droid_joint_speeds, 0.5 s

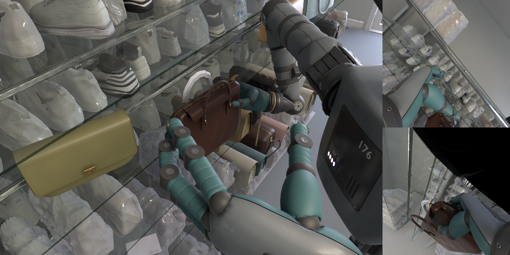R joints -44 102 -57 123 84 116 69, 244 -337 388, 75 62 24, 62 -78 7, 42, tips 15 19 124, 21 76 126, 4 76 126, -13 77 121, -28 93 108. L joints 33 54 17 137 -81 53 -85, 328 101 675, -3 -100 6, -99 3 -10, 96, tips 15 12 123, 21 -106 124, 4 -106 125, -13 -107 122, -28 -104 102. Torso joints 850. Camera 386 299 866, -6 -74 -66, -99 10 -3

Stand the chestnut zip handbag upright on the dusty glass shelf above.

[0.44, -0.01, -0.28, -0.22, 0.28, -0.04, 0.32, 0.72, 0.000, 0.000, 0.000, 0.000, 0.000, 0.000, 0.000, 0.000, 0.000, 0.000, 0.000, 0.000, 0.000, 0.000, 0.000, 0.01, 0.00, -0.01, 0.00, 0.00, 0.00, 0.00, 0.00, 0.000, 0.000, 0.000, 0.000, 0.000, 0.000, 0.000, 0.000, 0.000, 0.000, 0.000, 0.000, 0.000, 0.000, 0.000, -0.001]
